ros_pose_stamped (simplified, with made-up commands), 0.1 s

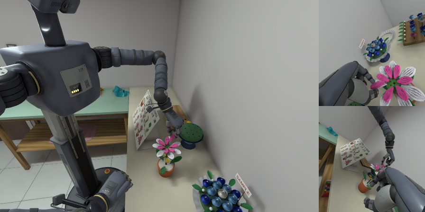R 441 -181 252, 0 42 -91, 0 91 42, 18, tips 15 24 124, 15 70 125, 6 44 74, -10 40 66, -22 39 59. L 541 143 272, 4 1 -100, -94 33 -3, 5, tips 16 -32 124, 16 -61 126, 6 -44 71, -10 -40 63, -21 -39 57. Base. Camera 664 -408 802, -30 79 -53, 92 38 5
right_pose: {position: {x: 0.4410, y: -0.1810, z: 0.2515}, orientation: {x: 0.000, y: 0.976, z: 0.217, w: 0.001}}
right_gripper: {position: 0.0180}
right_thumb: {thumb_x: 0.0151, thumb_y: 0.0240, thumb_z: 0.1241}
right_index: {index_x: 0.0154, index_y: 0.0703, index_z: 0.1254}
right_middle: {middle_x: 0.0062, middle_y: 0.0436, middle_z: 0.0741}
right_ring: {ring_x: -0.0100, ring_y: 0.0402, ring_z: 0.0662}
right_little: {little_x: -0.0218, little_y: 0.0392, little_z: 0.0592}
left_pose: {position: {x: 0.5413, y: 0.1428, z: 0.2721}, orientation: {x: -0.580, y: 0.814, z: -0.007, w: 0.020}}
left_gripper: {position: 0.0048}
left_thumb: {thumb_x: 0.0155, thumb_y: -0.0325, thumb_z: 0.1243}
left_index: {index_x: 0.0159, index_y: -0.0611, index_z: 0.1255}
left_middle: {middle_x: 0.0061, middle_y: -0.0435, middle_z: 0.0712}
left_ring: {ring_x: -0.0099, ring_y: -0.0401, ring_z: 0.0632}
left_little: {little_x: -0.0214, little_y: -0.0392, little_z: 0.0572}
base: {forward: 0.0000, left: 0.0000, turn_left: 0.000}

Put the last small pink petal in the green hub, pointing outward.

right_pose: {position: {x: 0.4412, y: -0.1812, z: 0.2513}, orientation: {x: 0.000, y: 0.976, z: 0.217, w: 0.001}}
right_gripper: {position: 0.0175}
right_thumb: {thumb_x: 0.0152, thumb_y: 0.0240, thumb_z: 0.1241}
right_index: {index_x: 0.0153, index_y: 0.0702, index_z: 0.1254}
right_middle: {middle_x: 0.0061, middle_y: 0.0436, middle_z: 0.0743}
right_ring: {ring_x: -0.0102, ring_y: 0.0404, ring_z: 0.0655}
right_little: {little_x: -0.0216, little_y: 0.0391, little_z: 0.0592}
left_pose: {position: {x: 0.5408, y: 0.1415, z: 0.2600}, orientation: {x: -0.581, y: 0.814, z: -0.008, w: 0.020}}
left_gripper: {position: 0.0000}
left_thumb: {thumb_x: 0.0158, thumb_y: -0.0357, thumb_z: 0.1235}
left_index: {index_x: 0.0163, index_y: -0.0578, index_z: 0.1246}
left_middle: {middle_x: 0.0060, middle_y: -0.0433, middle_z: 0.0718}
left_ring: {ring_x: -0.0100, ring_y: -0.0402, ring_z: 0.0630}
left_little: {little_x: -0.0211, little_y: -0.0392, little_z: 0.0571}
